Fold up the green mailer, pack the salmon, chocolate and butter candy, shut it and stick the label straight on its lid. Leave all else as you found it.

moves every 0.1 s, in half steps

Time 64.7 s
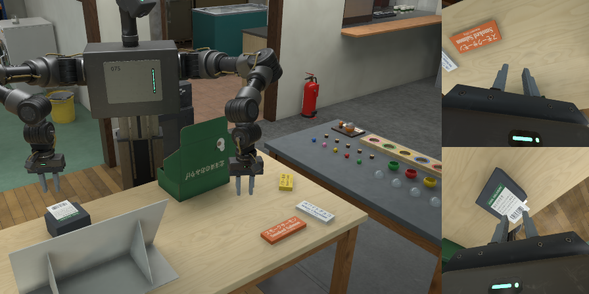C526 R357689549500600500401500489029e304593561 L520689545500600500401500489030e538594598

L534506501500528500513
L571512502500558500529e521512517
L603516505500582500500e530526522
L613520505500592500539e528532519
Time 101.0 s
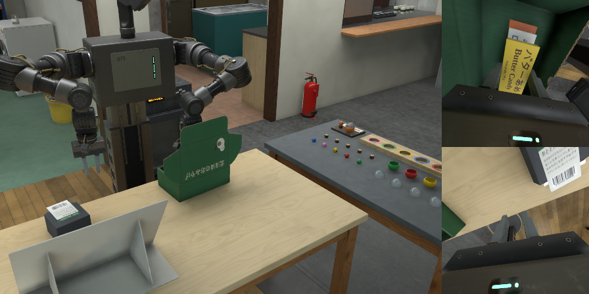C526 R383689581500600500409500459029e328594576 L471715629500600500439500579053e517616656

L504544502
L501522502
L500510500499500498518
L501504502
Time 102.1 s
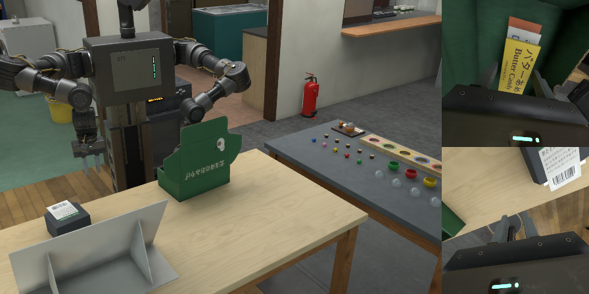C526 R383689581500600500409500459029e328594576 L471720629500600499439501579071e517621656

L498466501
L498430504
L504392512
L516376526
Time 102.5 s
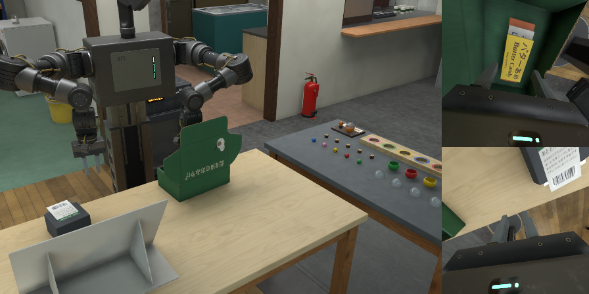C526 R383689580500600500409500459029e328594576 L471705630500600499439501579071e518612657

L541392555e551406551
L568424586e565408576
L591460609e581438599
L598476617e588468617
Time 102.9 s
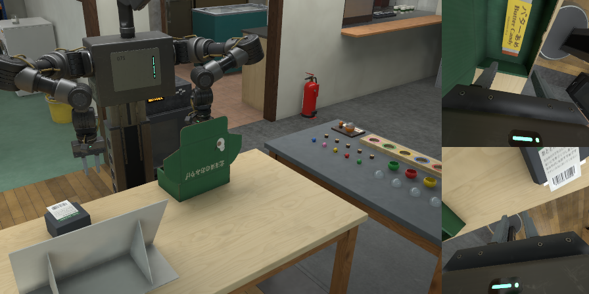C526 R383689581500600500409500459029e328593576 L484692646500600499439501579071e530596670

L598486617e588490630
L590488610e578496634
L577490594503500500500e563498624
L561492577e545500605
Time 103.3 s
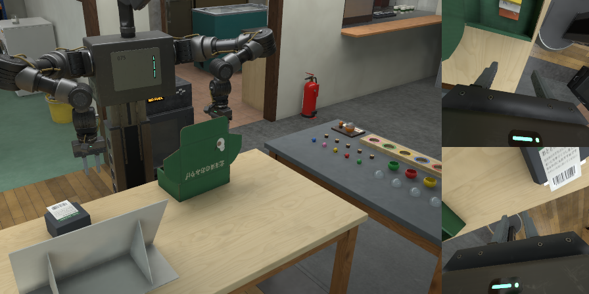C526 R383689581500600500409500459029e328593576 L501689666500600499439500579071e545595695

L537496547
hold
hold
hold
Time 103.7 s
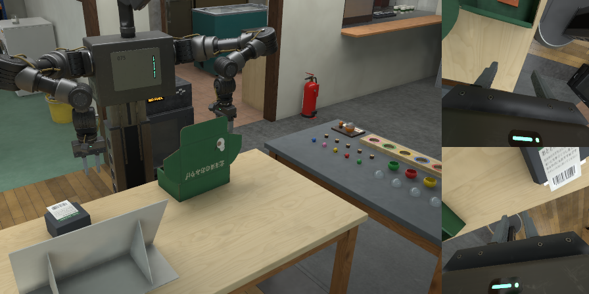C526 R383689581500600500409500459029e328593576 L504689670500600500439500579071e548595703

hold
B500500501
B500500510
B500500527
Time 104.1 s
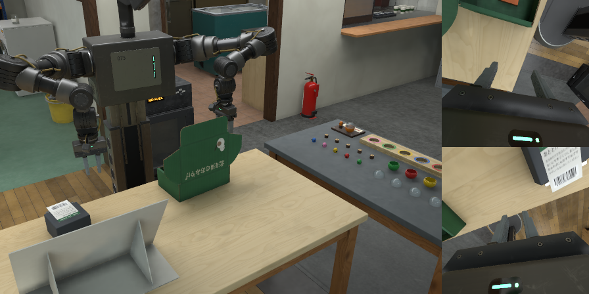C526 R385689580500600500410500457029e329593575 L504689672500600500438500578071e548595704

R503500500 L501500502 B500500544
L504500505 B500500553
B500500550
B500500539
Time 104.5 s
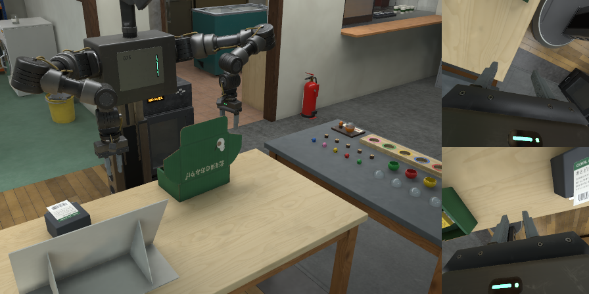C526 R405689581500600500417500445029e349593568 L510689689500600500427500568071e548595726

B501500519
L496498495
R493502495 L497498492
hold
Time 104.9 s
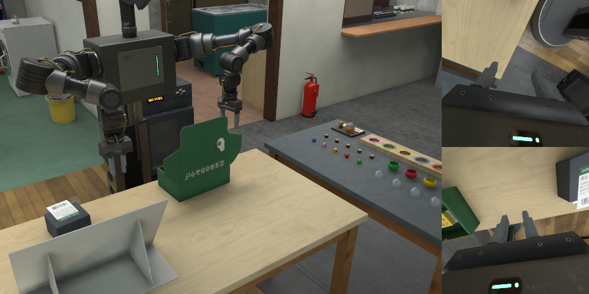C526 R406690580500600500418500443029e354593566 L510689690500600500426500567071e548595731

hold
hold
hold
hold
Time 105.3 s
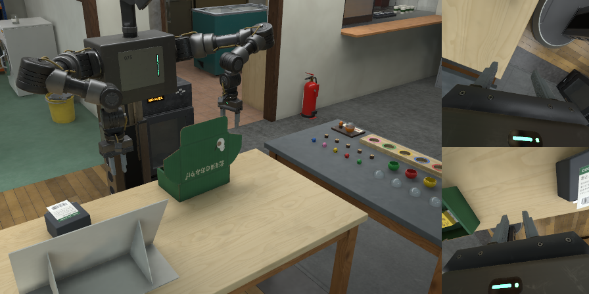C526 R407689581500600500418500443029e354593566 L510689691500600500426500567071e548595731

hold
R522488495506464488500 L515488470492504512492
R543474494513428474503 L534476440482508522482
R558466492513404464500 L553464409472512532500
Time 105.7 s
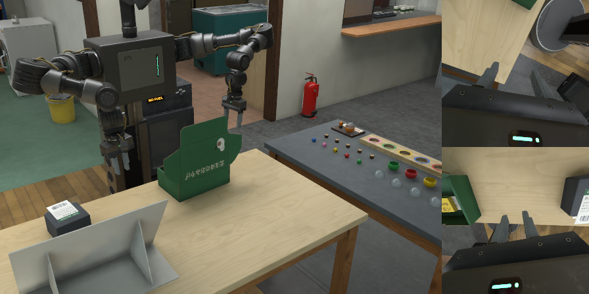C526 R412686580509599507438511422030e351594566 L514686683491599493428498569060e548595736

R558466492510402461500e466502502 L559460397469514535476
R558468490505402458500e470504501 L563456386464514539500
R558468487501404453500e476504501 L560458383463514537492
R560472488496406450500e479512499 L549466382463512534500
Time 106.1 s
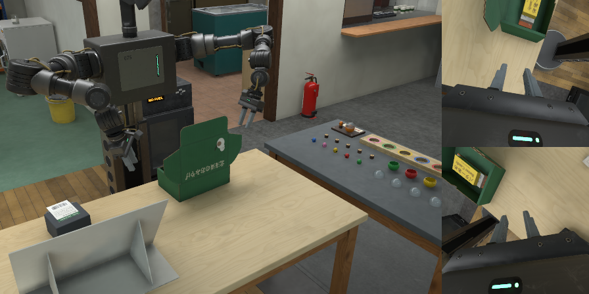C526 R423680578528594522502522402032e345594567 L526678662465590474436498576035e549599741

R561474493491410446500e489512499 L530476387470510529500
R563480496486414444503 L508490404479506519500
R564484497485424446500 L493500427
R567492501489450463500 L488504459
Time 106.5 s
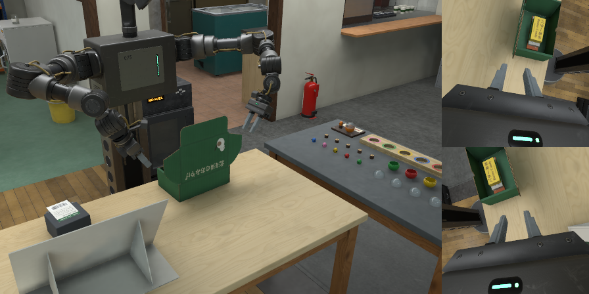C526 R435677577544583534557503418035e345597566 L528676645454582465439500579035e549602731

R563498506495478484500 L492502483
R545502508 L499500498
R522500505
hold
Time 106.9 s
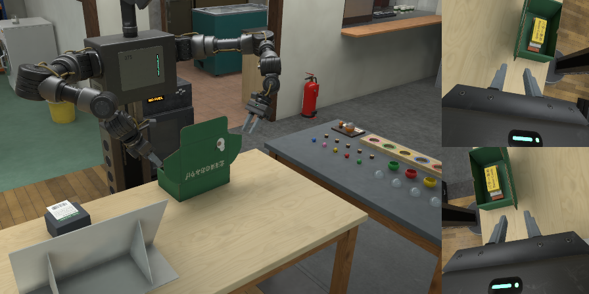C526 R443677578545582535562501421035e352598566 L528677644455582465439500579035e549602729

hold
hold
hold
hold
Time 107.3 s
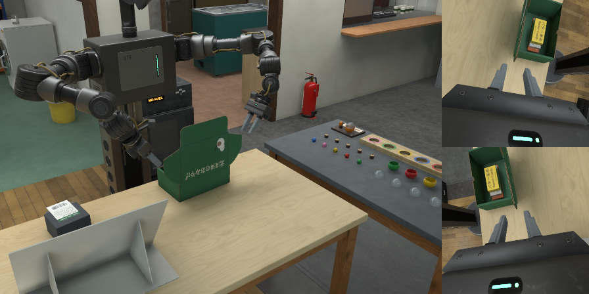C526 R442677578545582535561500421035e352599566 L527676644455582465439500579035e549602729

R500500503 L502502503
hold
hold
hold
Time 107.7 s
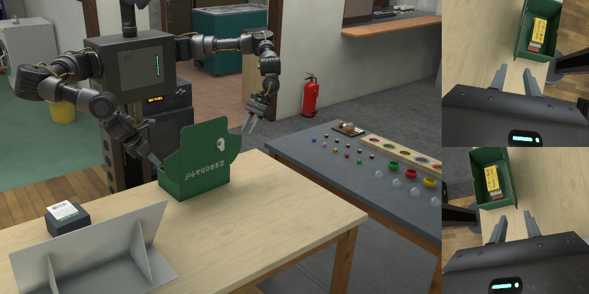C526 R442677578545582535561500421035e352599566 L527677644455582465439500579035e549603730

hold
hold
R517512515499500498497 L480512485500500500497
R535524528499500498495 L461524470500500500496
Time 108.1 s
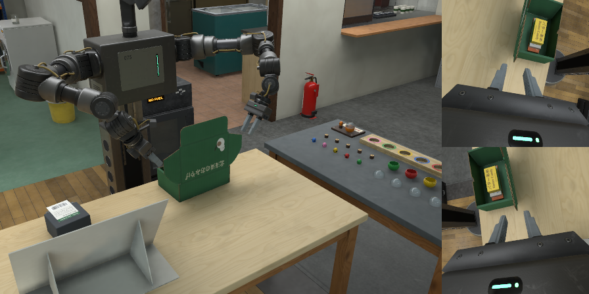C526 R444678580545582535561500421035e352599565 L525678642455582465439500579035e549603729

R548534538 L445534459
R549534535 L451534460
R539526530 L458528467
R527518522500500500482 L470518478500500500482
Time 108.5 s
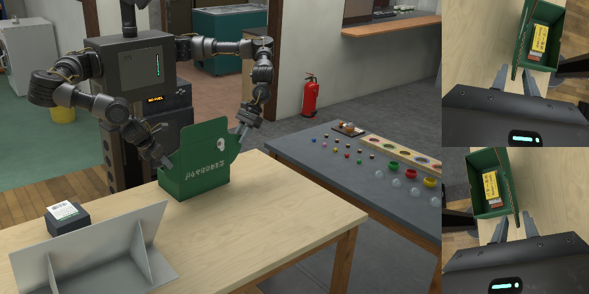C526 R453684586545582535561500421024e361603565 L516684635455582465439500579025e548607721

R513508513
L492502496
hold
R499500498500502500497 L500500500500498500496
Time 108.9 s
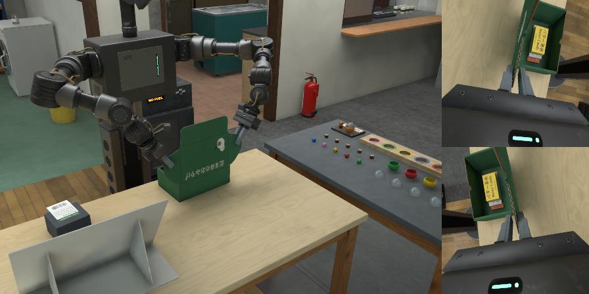C526 R454685587545582535561500421009e363604565 L515685634455582465439500579009e547608719

R498500501500512500500 L498498504500488500500
R495500507500526500500e479502499 L495500507500474500500e507502528
R491500517500548500500e468504498 L486500514500452500500
R489498524500570500500e468506498 L481500518500430500500
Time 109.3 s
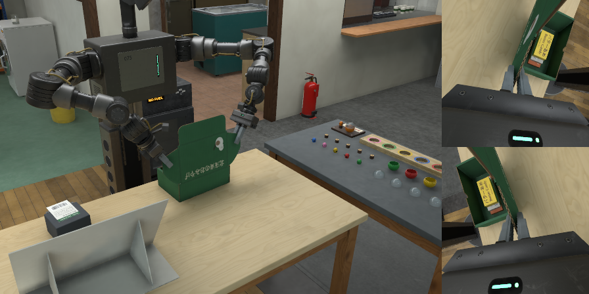C526 R453685589552582524542500409009e360605565 L513685636464582456423500563009e548609724

R489498532500588500500e492506499 L472498517499412498500
R495498535500596500500e535492503 L468498515499402498500
R502498534500592500500 L469498506497408500500
R507500528500584500500 L470500501498418501500
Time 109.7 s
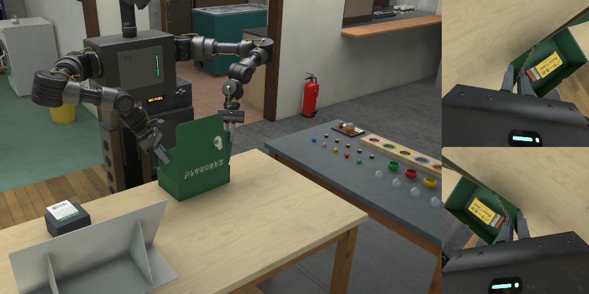C526 R451685595556582491484500401010e364604565 L508685638495582443400500508010e549611727

R510500525500576500497 L475502497500426500500
R513500523500572500503 L475500494502428499500
R515500522498570501500e683436582 L475500491502430499500e430438331
R514498517498568501503e680440602 L474498490502430499500e398416323
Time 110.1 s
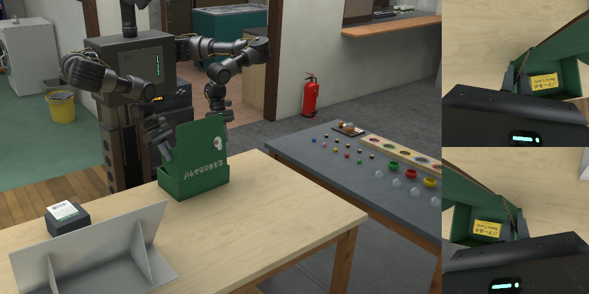C526 R454685599546582467441501419013e393595574 L503685638521582447407499462009e541604703

R516498518497560500500e653446606 L477498487500440497500e385410339
R517498515497546500500e613456594 L483496485500454497500e389422376
R514498512498528501500e570468569 L488498489500472497500e423448426
R512498508500512503513 L494498492502486499513
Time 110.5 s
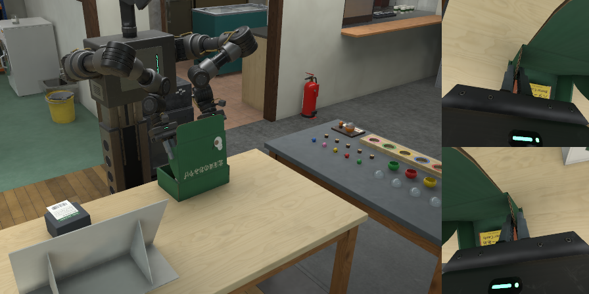C526 R456685602536582455421501438009e415586591 L500685635535582454421499439009e523590679

R504500505 L497500500
R492500503498500501529 L499500508502500499529
R483500498500484500500 L507500515502518499500
R478498489500460500526 L515500519502542499524
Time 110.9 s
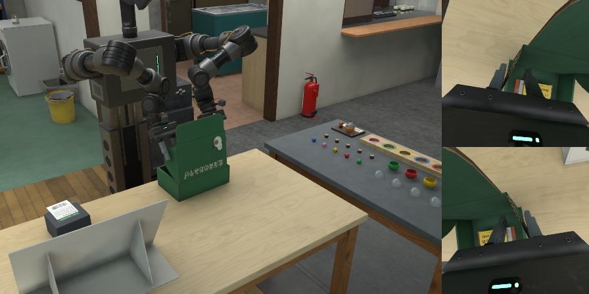C526 R454685602538582457425500434044e415586591 L500685637532582453417500444045e523589679

R478500482500440500500 L524500517501560502500
R484500480500432500500 L526500513500566500500
R488500479500440500500 L523500507500560500500
R492498486499464498500 L514498502497538500500
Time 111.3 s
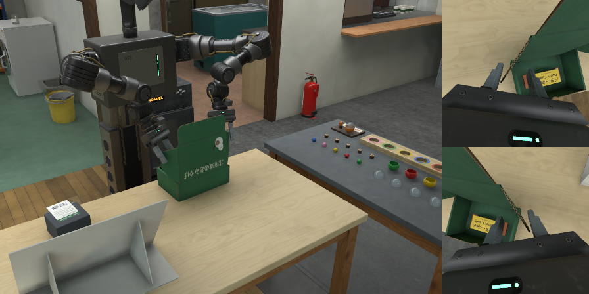C526 R452685598551582475456500410050e388594572 L505685639512582445402501480050e542599707

hold
hold
L501500502
R500498500 L501498502
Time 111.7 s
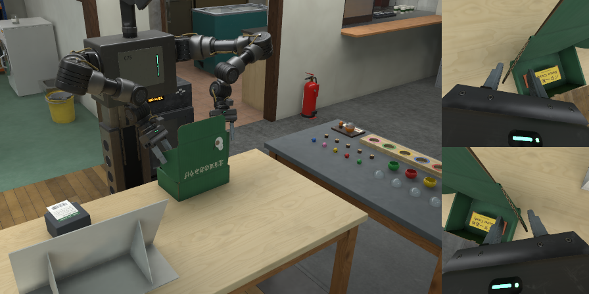C526 R451685598553582476459500409050e383596570 L505685639510582443401500483050e545602713

R484476505 L498476517
R466448512501498502497e481442508 L495448535500500500497e500448523
R457440506504480499500 L503440546501518504500
R455450492509458498500 L518450542502542509500
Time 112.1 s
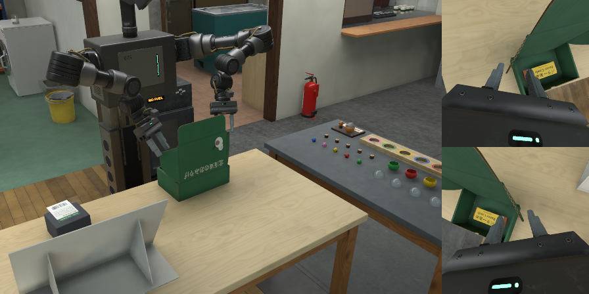C526 R445676599554582481466501406047e377589570 L505676646505582443401498490047e546595718

R464470475512440493500 L535470528496562514500
R478492456513430484500 L545490508490572516500
R491510446513426477500e354578499 L553510496482574516500
R497524438511420466500e394576505 L558524490471578518500e503552552
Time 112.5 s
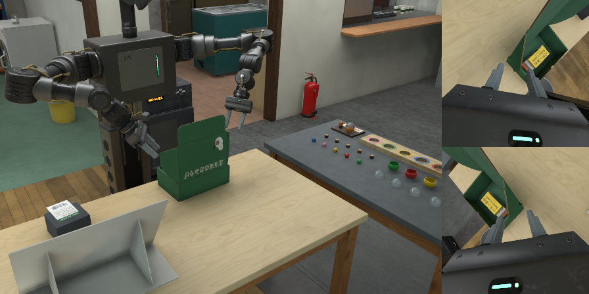C526 R441675591562577515511510401047e343601566 L514675647470577443407490535047e550604744

R502530438510416454500e443570505 L561532487458582521497e502552512
R511542453506422447497 L542542479452578520500
R526550474506436447500 L515548470450566517500
R543540509503460462500 L478538459464542513500
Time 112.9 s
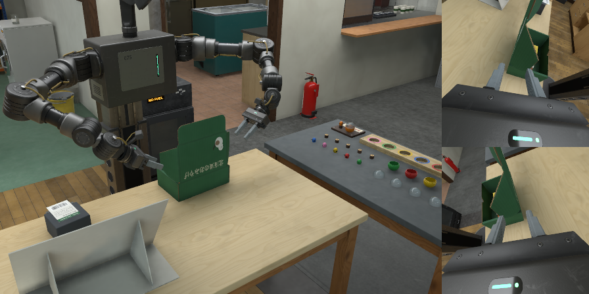C526 R444683584568553550558503418044e339615566 L520683643435554446435498576044e550614741

R559520535502482480500 L451520452
R566500555 L433502448
R566498557500500500500 L429498452
R566498555 L429496449
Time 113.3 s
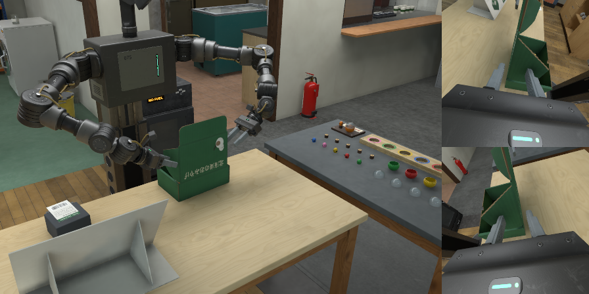C526 R457684593568550553562500421044e350620565 L508684633431550447439500579045e549620731

R568500551 L431500445
R559502542 L441502452
R545500534500500500487 L457500465500500500487
R528498519 L475498479
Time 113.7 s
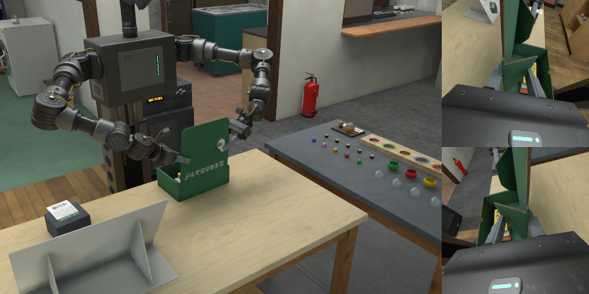C526 R467684601568550554562500421038e360623565 L498684625431550448439499579045e547622722

R515496506499502498474 L490498487499500498490
R509500498 L503500490499498498475
R508500497500500500490 L505500491500498500476
R509500495500500500490 L505500491
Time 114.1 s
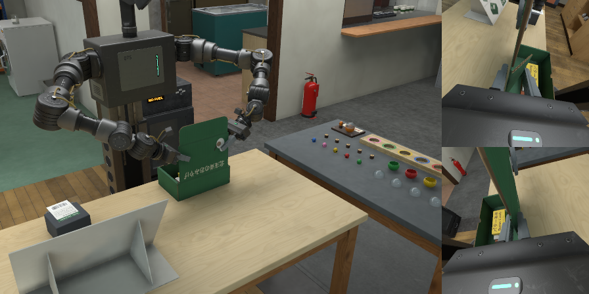C526 R469684600569550553561500421009e362623566 L498684623432550447439500579032e547622720

R509500495500500500496 L505500491
L504500492
R503500495500500500500
L499500498499500498497
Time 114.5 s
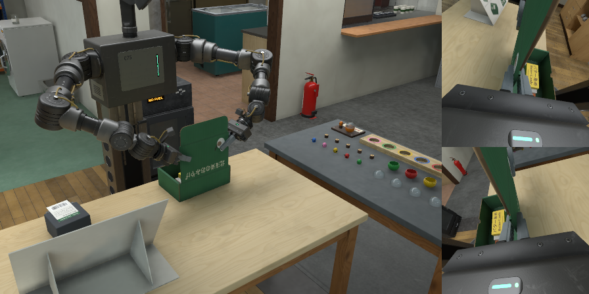C526 R470684600568550554562500421008e363623566 L499684622431550448439499579009e547622719

hold
R500500500 L499500498499498498497
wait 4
R495500507500502500513
R492500512500502500530e492496499
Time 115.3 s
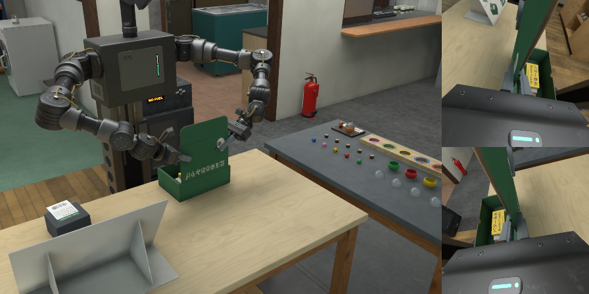C526 R470684600568550554562500421011e363623566 L499684622431550448440500580009e547622719

R488500517e489494499
R488498517500500500530
R488500517 L500500500500498500500
R482498512
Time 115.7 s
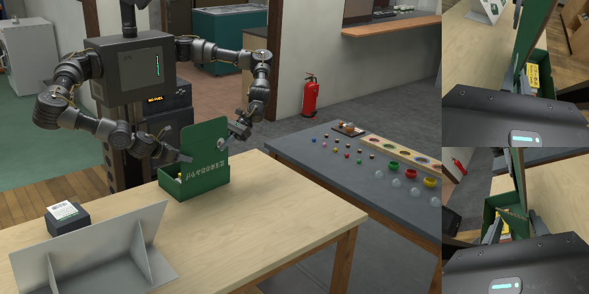C526 R468684603568550553562500421055e361622565 L499684622431550447439500579009e547622719

R462488487
R438472457498500501491
R426452429498500504500
R431434417498500504473
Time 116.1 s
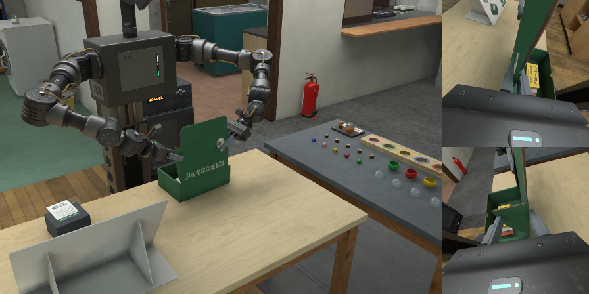C526 R458680597568551553562500421053e351618565 L499684622431550448439500580009e547623719

R464412416498500504500
R504402428497500505471
R552406469e542438498
R585424514495500504486
